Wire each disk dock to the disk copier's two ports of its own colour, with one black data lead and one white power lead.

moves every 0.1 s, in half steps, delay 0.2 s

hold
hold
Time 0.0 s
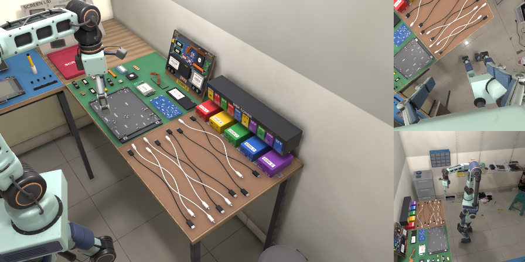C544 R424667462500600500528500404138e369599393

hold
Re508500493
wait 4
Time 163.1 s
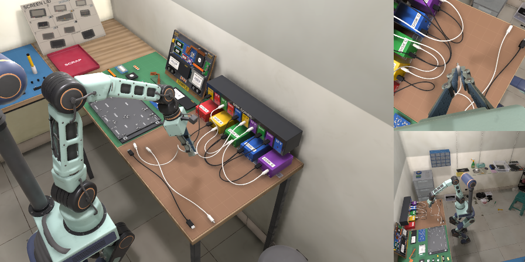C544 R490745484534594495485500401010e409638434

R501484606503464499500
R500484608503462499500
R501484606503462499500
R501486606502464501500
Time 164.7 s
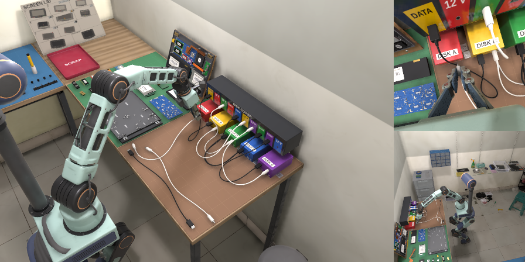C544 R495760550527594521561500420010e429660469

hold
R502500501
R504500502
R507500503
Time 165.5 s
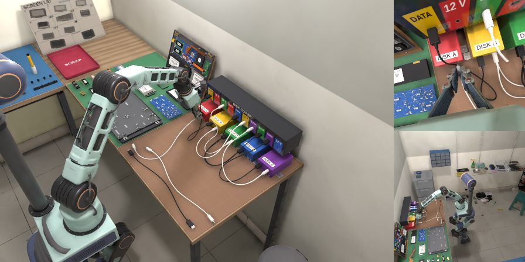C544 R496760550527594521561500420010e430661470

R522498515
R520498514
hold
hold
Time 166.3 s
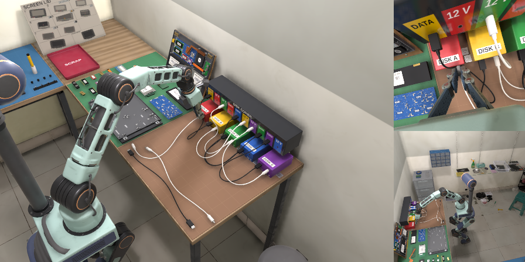C544 R498760552526595520561500421010e432664471

R499498497
hold
hold
R501498498500500500511
hold
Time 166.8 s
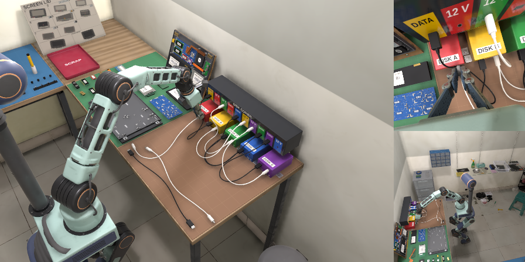C544 R497760552527594521561501421010e431662471

R500498500
R499500502
hold
hold
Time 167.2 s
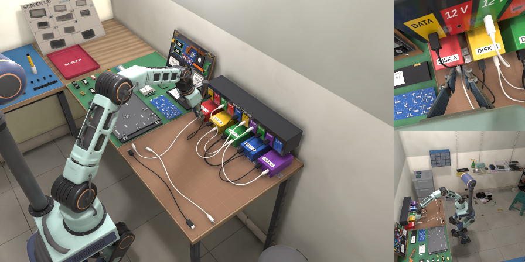C544 R497760552527594521561501421021e431662470

R495486496
R490468493500496500500
R485448491501482498500
R482438487500470500500
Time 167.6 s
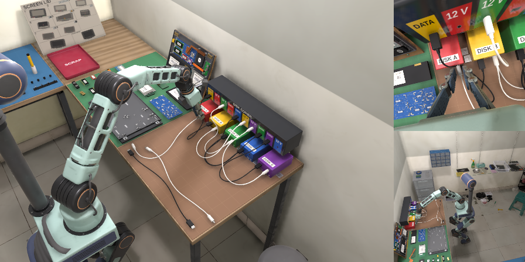C544 R496757551527594522562501421021e430661469

R479432484500464500500
R479434484500462500500
R474444481499462502500
R469458477499462502500
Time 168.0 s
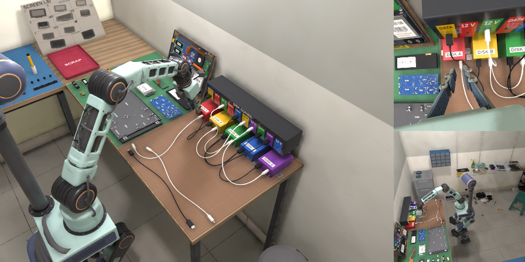C544 R493745548522594527577500436021e429655461

R462478469499462502500
R456496462500462500500
R453510458500462500500
R448518456499460502500
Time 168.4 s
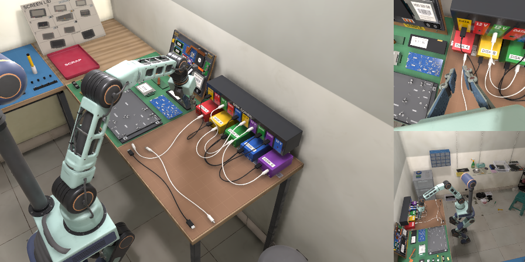C544 R484737541513594533593500464021e427648449

R447520453499460502500
R449520454500462500500
R447522453498462499500
R449522454497462501500
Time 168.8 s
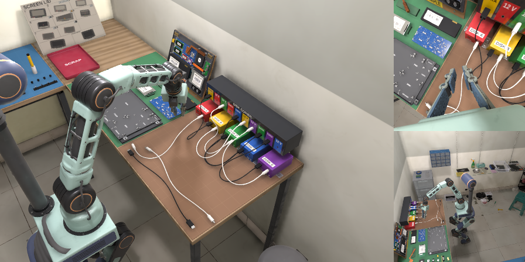C544 R473741531503594535600500493021e424643440

R448522451499462502500
R448520451499462502500
R449520454499462502500
R449522454497462501500
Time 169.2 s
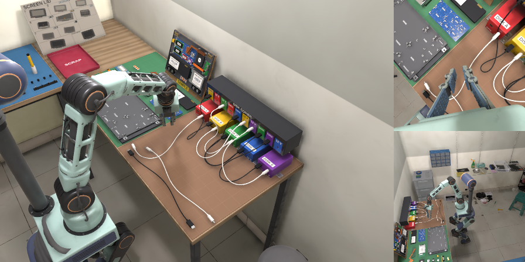C544 R463746522494594535598499518021e421641435

R449522454498462499500
R450524456500462500500
R455530459499462502500
R463536465499464502500
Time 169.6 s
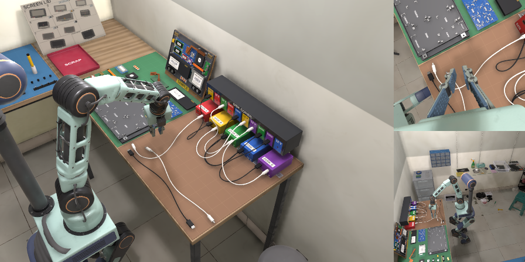C544 R450751511484594531587499549021e416639430

R472532476499472502500
R483522485500484500500
R494512495498492499500
R499504497
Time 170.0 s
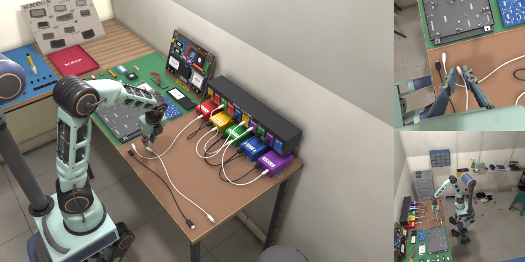C544 R444758505478594527576499565021e418639430

hold
hold
R502504501500496500500
R501508503500490500500
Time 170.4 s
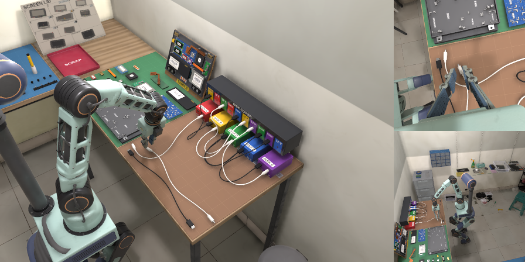C544 R443758505478594526575500566021e418640430

R501512503500486500500
R501516503500482500500
R503522504500482500500
R501528503500484500500
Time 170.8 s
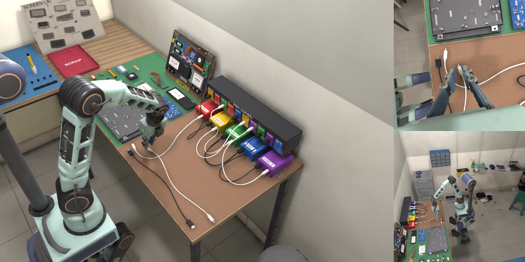C544 R444761505475594523568500574021e422641432

R499528502500490500500
R500526500
R500516500
hold
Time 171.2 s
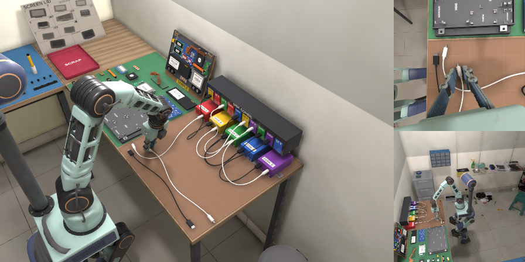C544 R444767506473594521562500579021e428643435

hold
R500502500500500500490
R500502500500500500490
R500502500500500500490
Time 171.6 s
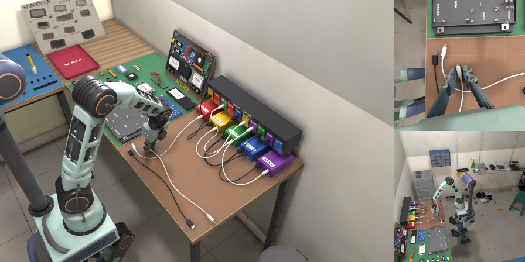C544 R444767506473594521562500579021e428643435

R500500500500500500488
hold
hold
hold
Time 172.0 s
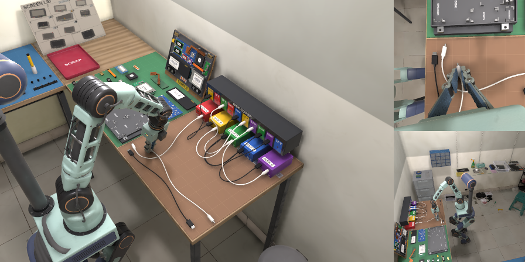C544 R444767506473594521562500579011e428643435

hold
hold
hold
R502484501500502500500
R507466499500508500500
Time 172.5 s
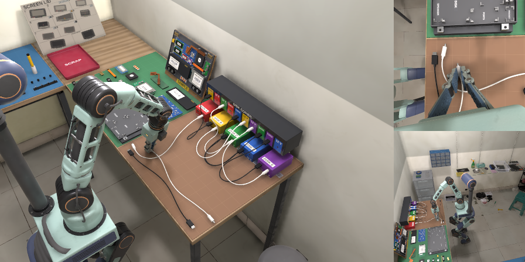C544 R444767506474594521562500579010e428643435

R521448497500520500500
R537442493502530501500
R550446488502536501500
R560456484499538502500
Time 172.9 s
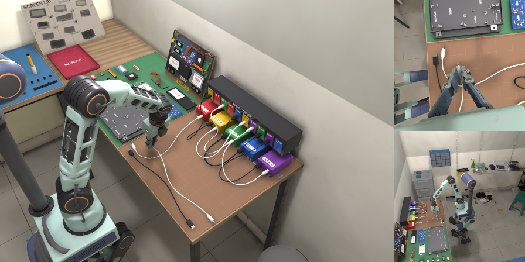C544 R448757505477594525572499569010e421640430

R570470482499538502500
R576480478500538500500
R577484477500540500500
R580484476498540499500
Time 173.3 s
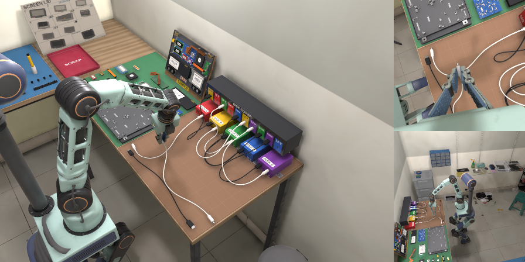C544 R461750502483594530587500549010e419639428

R582486477498538499500
R580486476501538498500
R580486476501540498500
R579484478500538500500
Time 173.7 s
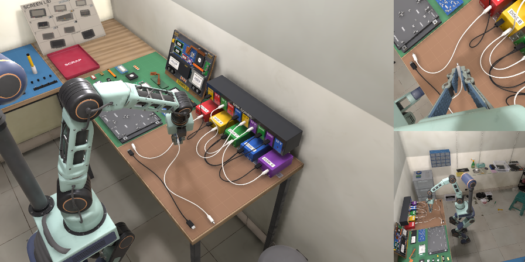C544 R478747496492594534598501522010e421640427

R579484478500538500500
R581486474500540500500
R581486474499540497500
R579484478499538497500
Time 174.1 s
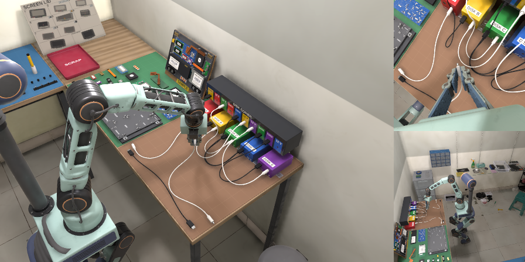C544 R496743491502594535600501492010e425641426

R580484476500540500500
R580484476500538500500
R580484476501538498500
R579486478499540497500
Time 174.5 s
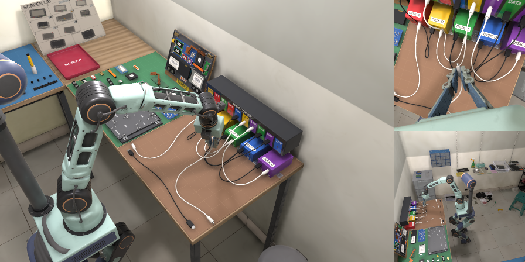C544 R513740485512594533593501463010e430643427

R576492478501540498500
R575504482501538498500
R565536493501536498500
R551570509498532499500
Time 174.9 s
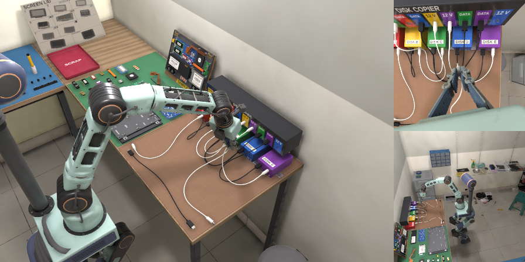C544 R531738480521594528578501438010e436646430

R535588519498526499500
R523588526501520498500
R514564527501510498500
R508540521
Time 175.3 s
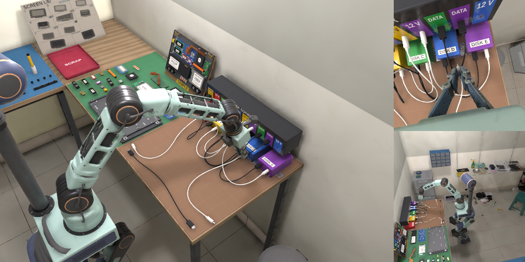C544 R541753482526594522562501422010e446653436

R503518512
hold
hold
hold
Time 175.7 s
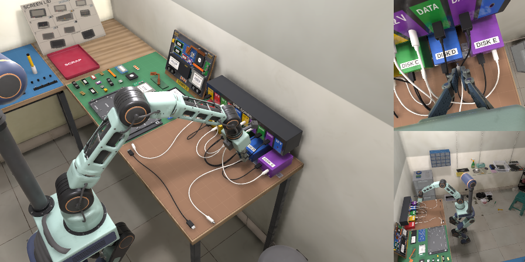C544 R543760486528594521560501420010e450657441

R502500501
R505500503
R509500504
R512500508
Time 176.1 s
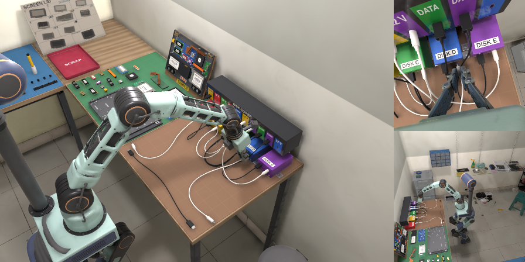C544 R543760486527594522560501420010e450658441

R513500510
R516500512
R520498514
R522498515
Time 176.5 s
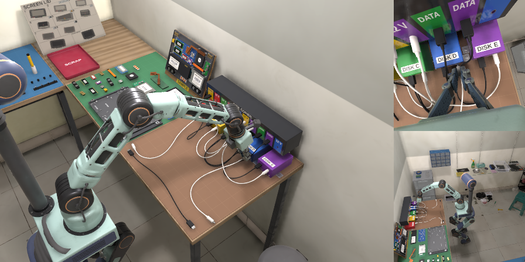C544 R545760488527594521560501420010e452660442

R516498512
hold
hold
R505498503
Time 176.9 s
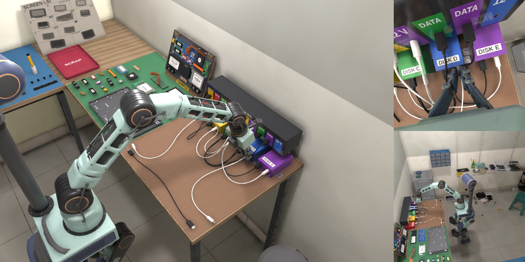C544 R546760489526594521560501420010e454662443

R499498497
R497498496
hold
hold
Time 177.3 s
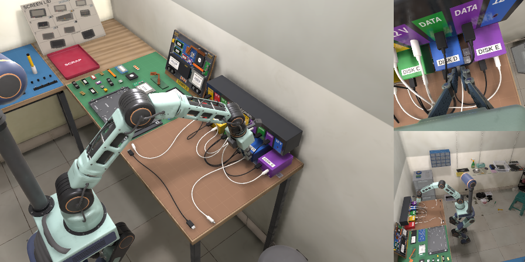C544 R546760489527594522560501420010e453660442

R499498497500500500511
R501496498
hold
R502500501
hold
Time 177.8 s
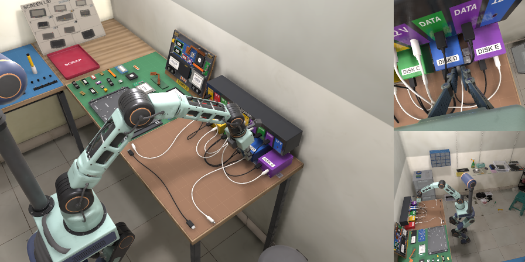C544 R546760489527594522560501420021e452660442

hold
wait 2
R496486498
R492470494500504500500
R484446486500516500500
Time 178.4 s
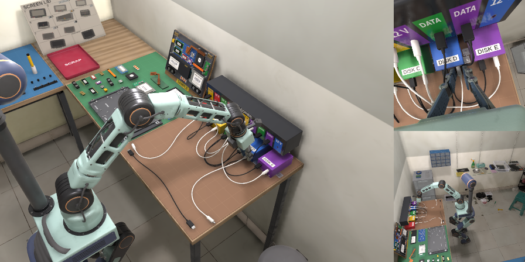C544 R546760489527594522560501420021e453660442

R477428483500528500500
R474418479500534500500
R474424475499536502500
R473442463499538502500
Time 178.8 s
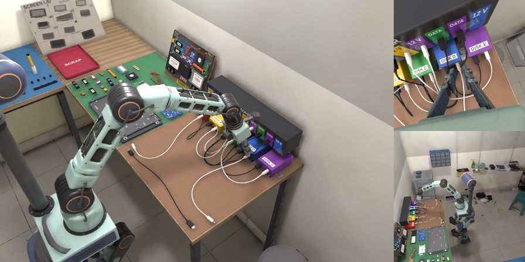C544 R542745485531594517545501411021e442653442

R469462448500536500500
R463482434500536500500
R460498426499536502500
R461512424499538502500
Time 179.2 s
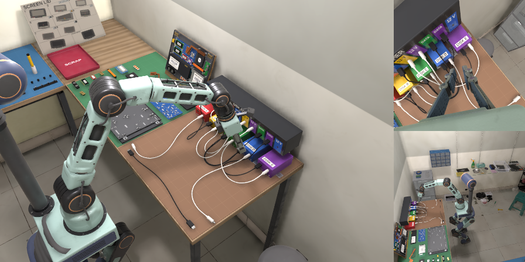C544 R535735474535594508519502402021e431646439

R461520422499538502500
R460524421497536501500
R460526421497536501500
R459528423499538502500
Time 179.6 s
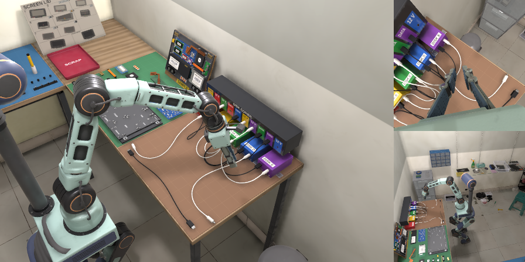C544 R526739457535594498491501400021e423642434

R461530424499538502500
R459528423499538502500
R459528423500538500500
R461528424500538500500
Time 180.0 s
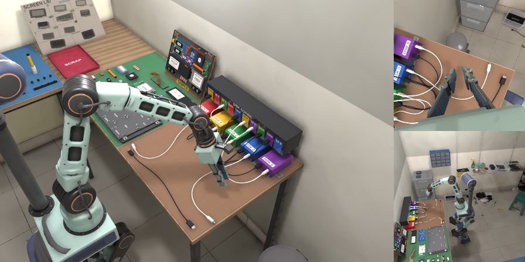C544 R518745442533594490466501406021e419640432

R461530424499538502500
R463536432499536502500
R469542443497532501500
R477538460497526501500
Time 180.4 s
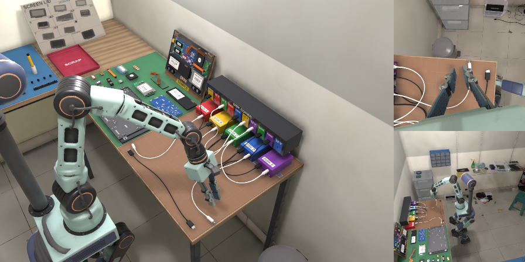C544 R510751426528594481441502419021e416639428

R487526476500516500500
R494512490500508500500
hold
hold
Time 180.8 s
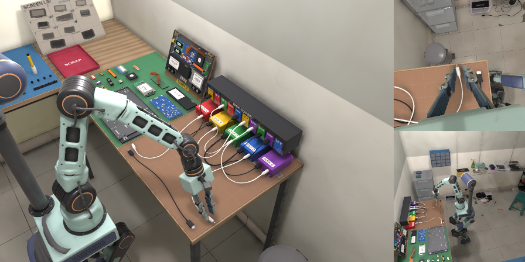C544 R505758418525594477428501430021e418640430

hold
R505500504
R507500508500498500500
R509500509
R507500508500498500500
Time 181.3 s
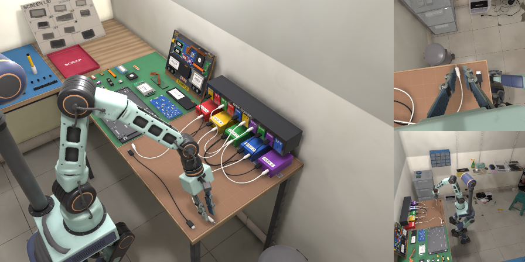C544 R505758419524594476428501430021e418640430

R504500506500498500500
hold
hold
hold
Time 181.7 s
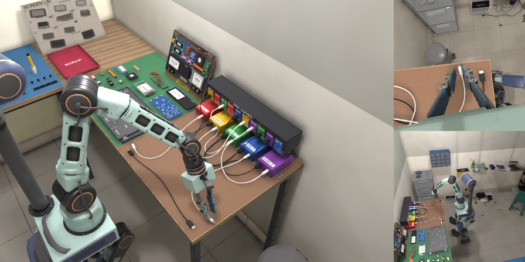C544 R507758420525594477429501429021e419640431

R500510500
R500520500
R500530500
R498534499
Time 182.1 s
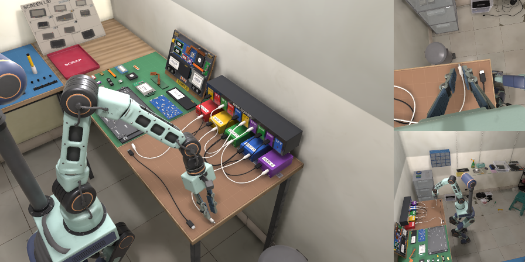C544 R507759420525594477430501429021e420640431

R498530499
R500524500
hold
R500504500
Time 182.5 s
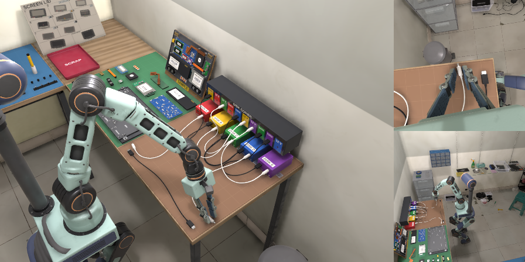C544 R507766420525594477429501429021e423642434

R500502500500500500479
hold
hold
hold
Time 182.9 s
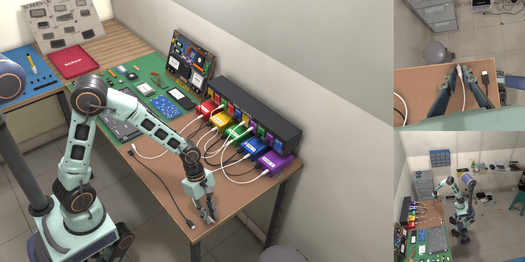C544 R507767420525594476429501429018e424642435

hold
hold
hold
hold
